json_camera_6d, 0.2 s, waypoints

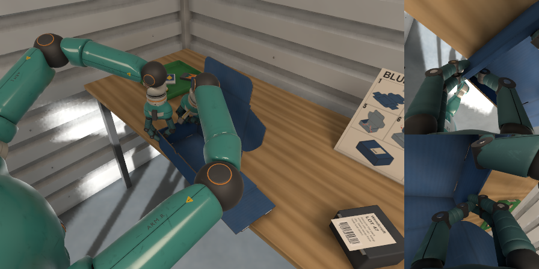R -53 -55 877, -27 32 91, -81 -59 -3, 0, tips 0 -1 142, 12 1 145, -12 4 146. L -140 6 858, -3 75 67, 99 13 -11, 0, tips 0 7 142, 12 -10 144, -12 -8 143. Base. Camera 1424, 0 -76 -65
{"right": {"position": [-0.053, -0.055, 0.877], "rotation": [-0.529, 0.741, -0.415, -0.805, -0.592, -0.031], "gripper": 0.000, "thumb": [0.000, -0.001, 0.142], "index": [0.012, 0.001, 0.145], "middle": [-0.012, 0.004, 0.146]}, "left": {"position": [-0.140, 0.006, 0.858], "rotation": [0.164, -0.654, 0.739, 0.986, 0.128, -0.106], "gripper": 0.000, "thumb": [0.000, 0.007, 0.142], "index": [0.012, -0.010, 0.144], "middle": [-0.012, -0.008, 0.143]}, "base": [0.000, 0.000, 0.000]}

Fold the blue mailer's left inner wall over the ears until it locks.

{"right": {"position": [-0.054, -0.043, 0.888], "rotation": [-0.526, 0.735, -0.428, -0.806, -0.591, -0.023], "gripper": 0.000, "thumb": [0.000, -0.002, 0.143], "index": [0.012, -0.002, 0.145], "middle": [-0.012, 0.001, 0.145]}, "left": {"position": [-0.140, 0.011, 0.862], "rotation": [0.160, -0.651, 0.742, 0.987, 0.128, -0.100], "gripper": 0.000, "thumb": [0.000, -0.005, 0.137], "index": [0.012, 0.005, 0.137], "middle": [-0.012, -0.001, 0.141]}, "base": [0.000, 0.000, 0.000]}
